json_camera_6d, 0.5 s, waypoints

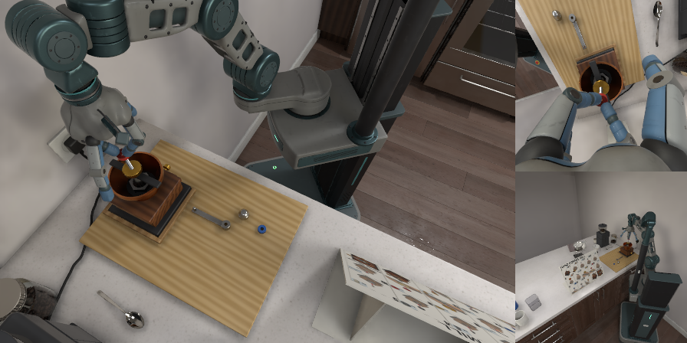R -270 -43 649, -1 50 87, -100 -3 1, 5, tips 0 -12 156, 97 0 155, 0 12 156, -98 0 155. Base. Camera 1699, 1 -50 -87
{"arm": {"position": [-0.270, -0.043, 0.649], "rotation": [-0.032, 0.865, -0.501, -0.999, -0.031, 0.010], "gripper": 0.005, "thumb": [0.000, -0.012, 0.156], "index": [0.097, 0.000, 0.155], "middle": [0.000, 0.012, 0.156], "ring": [-0.098, 0.000, 0.155]}, "base": [0.000, 0.000, 0.000]}

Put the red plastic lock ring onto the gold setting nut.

{"arm": {"position": [-0.270, -0.037, 0.657], "rotation": [-0.032, 0.865, -0.500, -0.999, -0.031, 0.010], "gripper": 0.000, "thumb": [0.000, -0.003, 0.152], "index": [0.098, 0.000, 0.155], "middle": [0.000, -0.002, 0.147], "ring": [-0.098, 0.000, 0.155]}, "base": [0.000, 0.000, 0.000]}
